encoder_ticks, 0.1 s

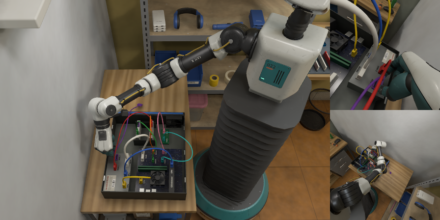R joints 24 44 68 71 -76 -43, 484 -475 126, -8 13 -99, 87 49 0, 10, tips 13 30 125, 15 63 126, 7 45 62, -10 43 56, -22 42 51. Torso joints 445. Base. Camera 864 9 1215, -51 -30 -81, -51 86 0
2324,2548,2822,2856,1179,1557,10,13,30,125,15,63,126,7,45,62,-10,43,56,-22,42,51,445,0,0,2048

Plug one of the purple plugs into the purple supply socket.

2297,2552,2847,2867,1199,1571,0,15,43,121,17,51,122,7,45,62,-10,43,56,-22,42,51,445,0,0,2048
